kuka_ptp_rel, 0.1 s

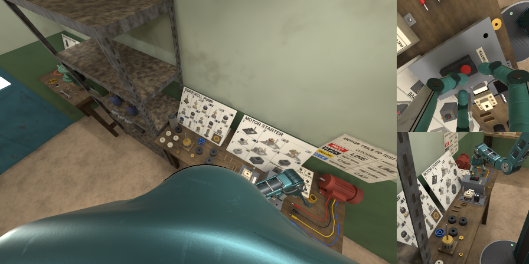R joints 60 15 85 -17 -64 -154, 279 -406 128, 0 0 -100, -11 99 0, 32, tips 0 1 150, 32 18 152, -30 17 153. Torso joints 813. Base. Camera 98 13 912, 51 9 -86, 17 -99 0

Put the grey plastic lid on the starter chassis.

PTP_REL {A1 -0.06, A2 -0.21, A3 0.37, A4 -0.06, A5 -0.14, A6 0.01}
GRIP(26.9)
SET_thumb({thumb_x 0.0, thumb_y -4.8, thumb_z 1.0})
SET_index({index_x -6.6, index_y -3.0, index_z 1.5})
SET_middle({middle_x 6.3, middle_y -3.2, middle_z 0.9})
